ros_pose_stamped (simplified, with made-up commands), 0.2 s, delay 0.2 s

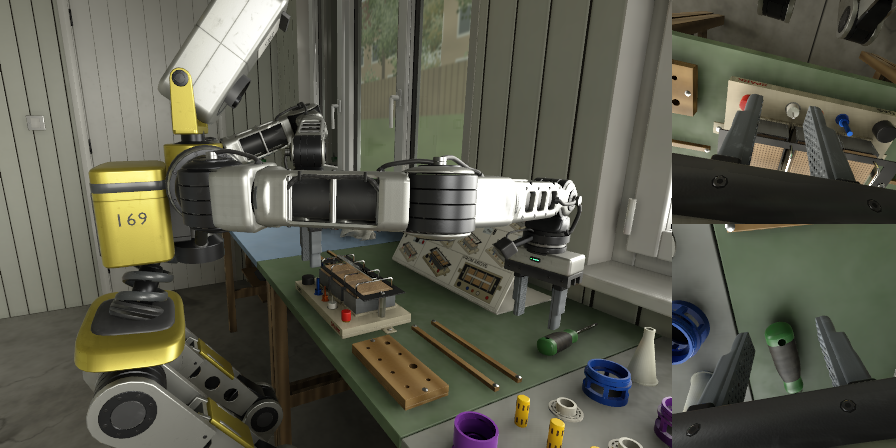R 562 -340 82, 0 0 -100, -17 98 0, 53. L 237 -78 152, 0 0 -100, -3 100 0, 36. Base. Camera -6 -779 398, 38 89 -23, 92 -39 -1
right_pose: {position: {x: 0.5617, y: -0.3404, z: 0.0823}, orientation: {x: -0.087, y: 0.996, z: 0.000, w: 0.001}}
right_gripper: {position: 0.0525}
left_pose: {position: {x: 0.2375, y: -0.0780, z: 0.1518}, orientation: {x: -0.016, y: 1.000, z: -0.001, w: 0.001}}
left_gripper: {position: 0.0355}
base: {forward: 0.0000, left: 0.0000, turn_left: 0.000}

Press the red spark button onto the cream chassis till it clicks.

finished: true
